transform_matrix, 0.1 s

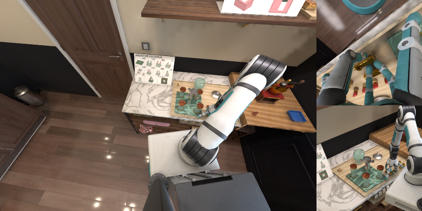R 364 -352 899, 0 0 -100, 97 -26 0, 25, tips 0 -20 147, 109 -35 132, 12 16 147, -12 16 147, -112 -37 129. Base. Camera 9 176 1792, 50 -6 -86, -13 -99 0
matrix: 0.256 0.967 0.000 0.364 0.967 -0.256 0.002 -0.352 0.002 0.000 -1.000 0.899; gripper: 0.025; thumb: 0.000 -0.020 0.147; index: 0.109 -0.035 0.132; middle: 0.012 0.016 0.147; ring: -0.012 0.016 0.147; little: -0.112 -0.037 0.129
base: 0.000 0.000 0.000

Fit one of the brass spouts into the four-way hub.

gripper: 0.024; thumb: 0.000 -0.018 0.147; index: 0.113 -0.036 0.129; middle: 0.011 0.015 0.147; ring: -0.011 0.015 0.147; little: -0.113 -0.037 0.129
